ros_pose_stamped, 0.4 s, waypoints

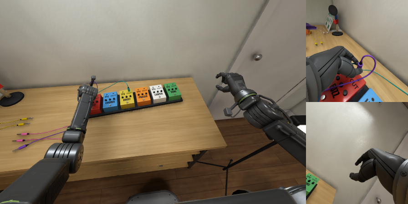R 501 -332 324, 79 8 -61, 61 6 79, 15, tips 13 20 104, 13 59 105, 5 36 62, -8 34 55, -18 33 50. L 731 315 136, 70 -17 -69, -23 -97 -1, 2, tips 12 -28 104, 14 -49 105, 6 -38 53, -9 -35 47, -18 -35 43. Base. Head -6 49. Camera 131 -10 658, 65 -7 -76, -11 -99 0
right_pose: {position: {x: 0.5012, y: -0.3318, z: 0.3240}, orientation: {x: 0.603, y: 0.664, z: 0.327, w: 0.297}}
right_gripper: {position: 0.0154}
right_thumb: {thumb_x: 0.0128, thumb_y: 0.0196, thumb_z: 0.1042}
right_index: {index_x: 0.0129, index_y: 0.0591, index_z: 0.1052}
right_middle: {middle_x: 0.0054, middle_y: 0.0362, middle_z: 0.0620}
right_ring: {ring_x: -0.0082, ring_y: 0.0336, ring_z: 0.0554}
right_little: {little_x: -0.0179, little_y: 0.0328, little_z: 0.0501}
left_pose: {position: {x: 0.7310, y: 0.3150, z: 0.1361}, orientation: {x: 0.914, y: -0.110, z: 0.389, w: 0.044}}
left_gripper: {position: 0.0023}
left_thumb: {thumb_x: 0.0115, thumb_y: -0.0283, thumb_z: 0.1039}
left_index: {index_x: 0.0137, index_y: -0.0488, index_z: 0.1049}
left_middle: {middle_x: 0.0058, middle_y: -0.0377, middle_z: 0.0528}
left_ring: {ring_x: -0.0088, ring_y: -0.0353, ring_z: 0.0473}
left_little: {little_x: -0.0182, little_y: -0.0348, little_z: 0.0429}
base: {forward: 0.0000, left: 0.0000, turn_left: 0.000}
head: {pan: -0.112, tilt: 0.855}

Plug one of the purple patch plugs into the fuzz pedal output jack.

right_pose: {position: {x: 0.5014, y: -0.3319, z: 0.3240}, orientation: {x: 0.603, y: 0.664, z: 0.326, w: 0.297}}
right_gripper: {position: 0.0153}
right_index: {index_x: 0.0128, index_y: 0.0589, index_z: 0.1051}
right_middle: {middle_x: 0.0054, middle_y: 0.0357, middle_z: 0.0619}
right_ring: {ring_x: -0.0082, ring_y: 0.0333, ring_z: 0.0556}
right_little: {little_x: -0.0177, little_y: 0.0328, little_z: 0.0502}
left_pose: {position: {x: 0.7309, y: 0.3158, z: 0.1340}, orientation: {x: 0.914, y: -0.109, z: 0.388, w: 0.044}}
left_gripper: {position: 0.0000}
left_thumb: {thumb_x: 0.0144, thumb_y: -0.0373, thumb_z: 0.1009}
left_index: {index_x: 0.0144, index_y: -0.0405, index_z: 0.1017}
left_middle: {middle_x: 0.0057, middle_y: -0.0377, middle_z: 0.0526}
left_ring: {ring_x: -0.0089, ring_y: -0.0353, ring_z: 0.0473}
left_little: {little_x: -0.0179, little_y: -0.0348, little_z: 0.0427}
base: {forward: 0.0001, left: 0.0002, turn_left: 0.000}
head: {pan: -0.114, tilt: 0.854}
